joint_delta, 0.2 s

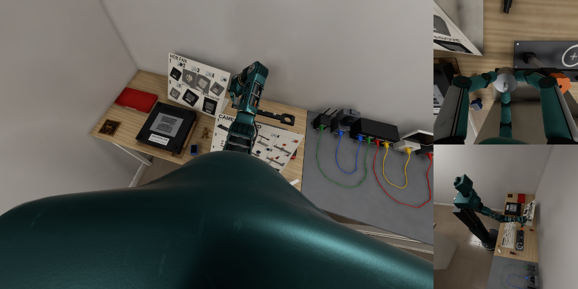R joints 7 44 66 34 -87 126, 641 -10 1058, 0 1 -100, -62 -78 -1, 37, tips 0 -27 152, 24 14 152, -23 14 153. Torso joints 819. Base. Camera 89 10 1691, 40 7 -91, 17 -99 0

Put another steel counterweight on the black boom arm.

R500501496500501499499t500499500m500500500 B500500500
